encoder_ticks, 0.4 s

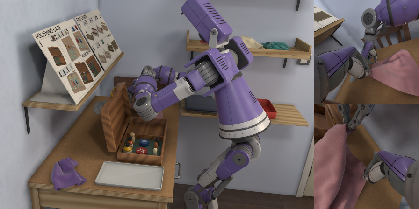R joints 70 15 -34 62 60 -69 -43, 612 -70 51, 1 1 -100, 48 88 2, 0, tips 15 40 123, 16 55 124, 7 45 63, -10 43 56. L joints 71 32 -58 112 34 -65 33, 525 4 149, 17 -12 -98, -81 55 -21, 0, tips 15 -41 123, 19 -54 124, 6 -45 63, -10 -43 56. Torso joints 454. Base. Camera -391 1459 826, 44 -81 -39, -87 -50 5
2848,2223,1657,2754,2727,1266,1554,0,15,40,123,16,55,124,7,45,63,-10,43,56,2860,2416,1388,3324,2432,1308,2422,0,15,-41,123,19,-54,124,6,-45,63,-10,-43,56,454,0,0,2048

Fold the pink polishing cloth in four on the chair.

2810,2270,1699,2835,2717,1298,1622,0,17,56,117,19,40,118,7,44,64,-10,43,56,2854,2410,1387,3300,2422,1324,2419,0,18,-55,117,20,-38,117,6,-44,64,-10,-42,56,454,0,0,2048
